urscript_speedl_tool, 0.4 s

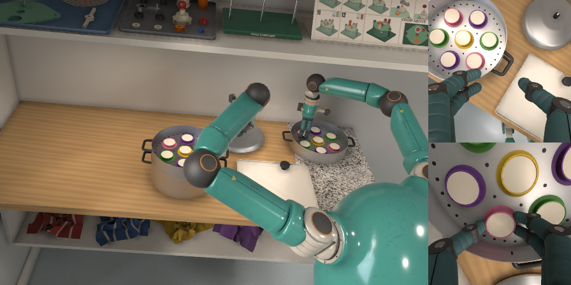R 478 1053 1484, 1 100 0, -18 0 -98, 37, tips 0 -27 145, 12 27 147, -12 27 147. L 139 858 1154, -20 91 37, 88 0 48, 53, tips 0 36 145, 12 -34 146, -12 -34 147. Base. Camera 1097, 6 61 79, 100 -10 0

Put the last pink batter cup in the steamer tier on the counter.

speedl(in_tool([0.000, 0.000, -0.002, 0.00, 0.00, 0.00]), a=5) # right
rq_move(172) # right
set_thumb([0.000, -0.025, 0.005]) # right
set_index([0.000, 0.019, 0.004]) # right
set_middle([0.000, 0.019, 0.005]) # right
speedl(in_tool([-0.001, 0.057, 0.024, 0.00, 0.00, 0.00]), a=5) # left
rq_move(179) # left
set_thumb([0.000, -0.015, 0.000]) # left
set_index([0.000, 0.013, 0.000]) # left
set_middle([0.000, 0.013, 0.000]) # left
set_base([0.000, 0.000, 0.000])
